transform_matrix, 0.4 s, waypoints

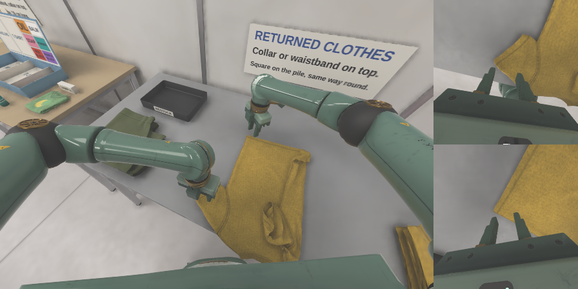R 598 -194 74, 0 -1 -100, -95 -31 0, 35. L 334 30 71, -1 0 -100, -43 -90 1, 45. Base. Head -4 52. Camera 134 -6 586, 61 -4 -79, -7 -100 0
right matrix: 0.313 -0.950 0.000 0.598 -0.950 -0.313 -0.007 -0.194 0.007 0.002 -1.000 0.074; gripper: 0.035
left matrix: 0.902 -0.431 -0.008 0.334 -0.432 -0.902 -0.003 0.030 -0.006 0.006 -1.000 0.071; gripper: 0.045
base: 0.000 0.000 0.000
head: -0.070 0.907

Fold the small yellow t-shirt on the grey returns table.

right matrix: 0.322 -0.947 -0.002 0.608 -0.947 -0.322 -0.008 -0.192 0.007 0.005 -1.000 0.036
left matrix: 0.934 -0.357 -0.011 0.336 -0.357 -0.934 -0.010 0.025 -0.007 0.014 -1.000 0.034
